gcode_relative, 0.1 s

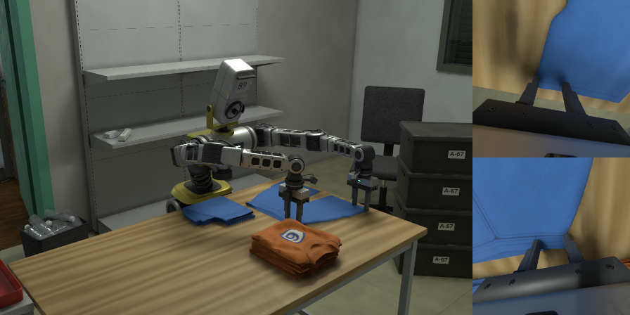R 533 -76 22, 0 0 -100, 100 -1 0, 45. L 625 214 21, 0 0 -100, -100 2 0, 45. Base. Camera 1625 -1318 778, -71 63 -30, 66 75 0

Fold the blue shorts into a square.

T1 G91 G1 X-0.4 Y-0.1 Z-2.8
T2 G91 G1 X0.1 Y-0.2 Z-3.1
